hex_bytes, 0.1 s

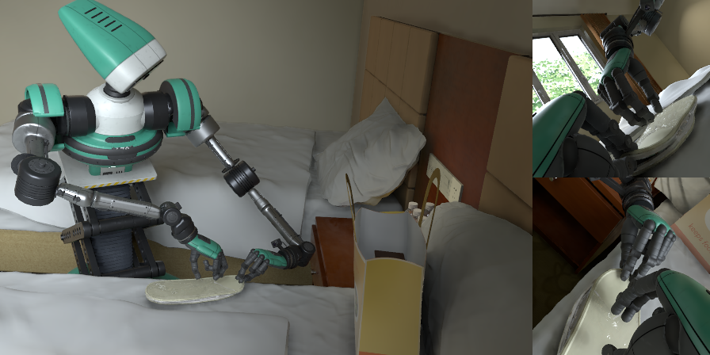R -125 769 1317, -1 100 0, 98 1 19, 33, tips 15 22 125, 24 70 125, 7 70 126, -10 41 66, -21 39 60. L -31 787 1338, -67 57 -47, 46 82 33, 0, tips 15 -34 124, 24 -46 124, 6 -46 125, -10 -43 56, -22 -42 51. Camera 819, 2 34 94, 100 -5 0

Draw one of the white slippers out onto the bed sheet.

7F783980C81C7F880DBB18007E08008007DC8008007E9801800800800800800800800800800800800800FFF800800800800800800800800800800800800800800800
